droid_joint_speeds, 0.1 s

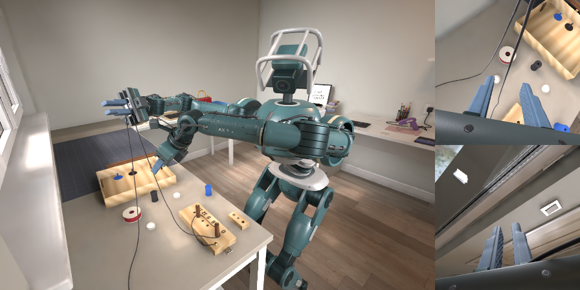R joints 106 43 -92 89 2 -15 -148, 672 -123 469, 84 51 21, -6 46 -88, 14. L joints 110 14 -98 75 109 -53 3, 572 -78 266, 33 -54 -77, -85 -53 1, 38. Torso joints 288. Base. Camera 789 539 604, -55 -74 -39, -80 60 -3

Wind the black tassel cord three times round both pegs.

[0.00, 0.01, 0.00, 0.00, 0.00, 0.00, 0.00, 0.87, 0.02, -0.16, 0.15, -0.26, 0.05, -0.08, -0.11, 0.66, 0.000, 0.000, 0.000, 0.00]
